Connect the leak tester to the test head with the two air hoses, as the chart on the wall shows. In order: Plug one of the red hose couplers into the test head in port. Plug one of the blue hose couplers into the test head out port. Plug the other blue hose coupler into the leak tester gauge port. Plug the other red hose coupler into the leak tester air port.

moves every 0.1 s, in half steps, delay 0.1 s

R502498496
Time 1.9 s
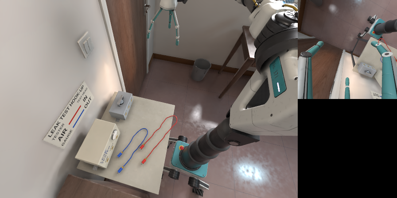C556 R525610430500600500465500406175t500404700i583548700m417548700e614557445

R492506493503496499500t500506500i495497500m505497500
R475518487504492497500t500512500i490494500m510494500
R454536480506486497500t500511500i490494500m510494500
R437552470508480493500t500511500i491495500m509495500
R423566462513472493500t500511500i490495500m510495500
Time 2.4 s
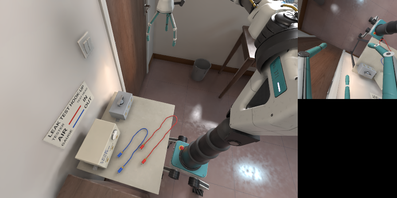C556 R521614429501600502470502405153t500417700i572541700m428541700e610558445

R412578452515466494500t500511500i491495500m509495500
R411586442515460497500t500511500i491495500m509495500
R412588436516456500500t500511500i491494500m509494500
R421586432517454502500t500511500i491494500m509494500
R431582430516454504500t500511500i490494500m510494500e425534480
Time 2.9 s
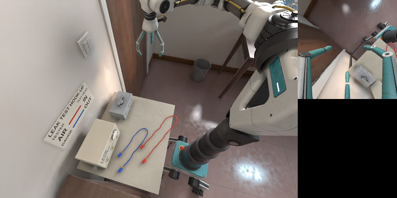C556 R504631420503599512495513401117t500436700i556532700m444532700e589564443

R441576429517452507500t500511500i490495500m510495500
R450570429516452509500t500511500i490495500m510495500
R459564430515452510500t500512500i490494500m510494500
R465560431513452509500t500512500i490494500m510494500
R471556432513452509500t500512500i490494500m510494500
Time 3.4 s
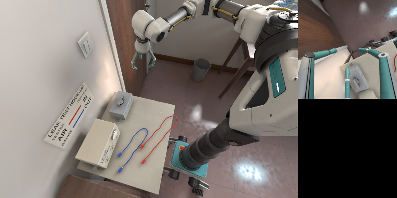C556 R492646407493597523527524407079t500456700i540523700m460523700e575572439

R476554430512452511500t500512500i489494500m511494500
R481550430511452513500t500513500i489494500m511494500
R485550431511452513500t500513500i489494500m511494500
R489546432511452513500t500513500i489493500m511493500
R492546432509452512500t500506500i489493500m511493500
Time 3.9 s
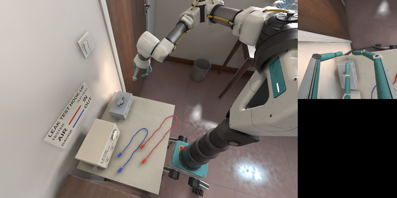C556 R486657394478594526553534423038t500477700i523513700m477513700e570579435

R496544432508452514500t500505500i495497500m505497500
R500542434508452514500t500502499i498499499m502499499
R502540433508452514500t500508498i492496497m508496497
R503538431507450513500t500501500i498499500m502499500
R504538429506450515500e513522498
